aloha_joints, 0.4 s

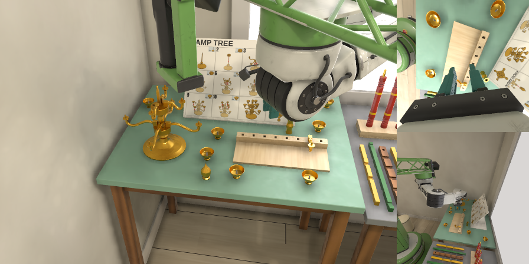R joints 93 102 -104 129 -91 71 -44, 596 -174 174, 3 -1 -100, 98 -20 3, 32. Torso joints 416. Base. Camera -120 425 765, 73 -36 -59, -47 -88 -4
[1.631, 1.772, -1.817, 2.244, -1.590, 1.236, -0.776, 0.34, 0.416, 0.000, 0.000, 0.000]

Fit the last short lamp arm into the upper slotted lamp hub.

[1.910, 1.729, -1.939, 2.192, -1.690, 1.158, -0.703, 0.34, 0.416, 0.000, 0.000, 0.000]
